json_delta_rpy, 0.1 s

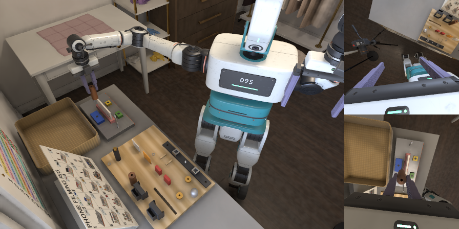R 187 -715 237, 0 1 -100, -85 53 0, 31. L 325 183 536, 0 0 -100, 0 -100 0, 128. Base. Camera 915 -40 1052, -63 -22 -75, -32 95 -1

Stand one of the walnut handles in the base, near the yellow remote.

{"right": {"position": {"x": -15.7, "y": -16.6, "z": 1.3}, "grip": 0.20}}
